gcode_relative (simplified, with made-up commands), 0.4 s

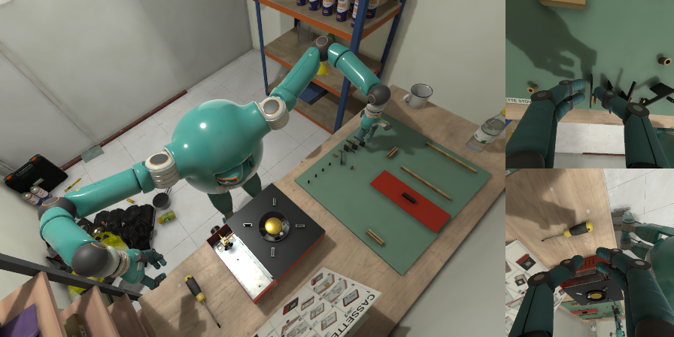R 384 -362 201, 4 26 -96, -99 11 -1, 17, tips 0 -18 145, 12 17 147, -12 16 146. L 280 544 61, -1 0 -100, 21 -98 0, 12, tips 0 15 146, 12 -14 147, -12 -14 147. Base. Camera 719 -118 972, -53 18 -83, 49 86 -13

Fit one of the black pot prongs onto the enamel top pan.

T1 G91 G1 X0.0 Y0.0 Z0.0 A0.0 B0.0 C0.0 S17.7
T2 G91 G1 X0.1 Y0.1 Z-11.4 A0.0 B0.0 C0.0 S12.0
